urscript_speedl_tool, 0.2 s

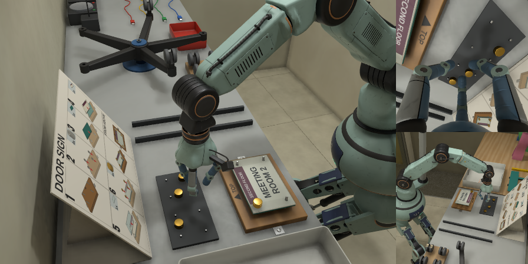R 4 653 597, 2 100 0, -94 2 -33, 30, tips 0 -23 147, 20 11 146, -20 12 147. Base. Camera 724, 1 64 77, 100 -1 0

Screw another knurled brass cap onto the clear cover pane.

speedl(in_tool([-0.101, 0.133, 0.033, 0.00, -0.01, -0.52]), a=5)
rq_move(200)
set_thumb([0.000, 0.000, 0.000])
set_index([0.000, 0.000, 0.000])
set_middle([0.000, 0.000, 0.000])
set_base([0.000, 0.000, 0.00])
